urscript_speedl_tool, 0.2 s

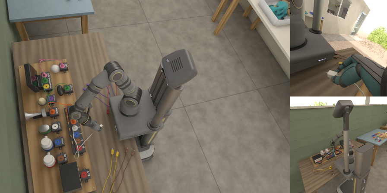R -35 1411 527, 24 93 29, 73 2 -69, 3, tips 13 27 104, 13 49 106, 6 37 55. Base. Camera 1556, 15 87 47, 98 -17 0

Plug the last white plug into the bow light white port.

speedl(in_tool([-0.084, -0.157, -0.147, -0.10, -0.82, 0.31]), a=5)
rq_move(255)
set_thumb([0.000, 0.000, 0.000])
set_index([0.000, 0.000, 0.000])
set_middle([0.000, 0.000, -0.007])
set_base([0.000, 0.000, 0.00])
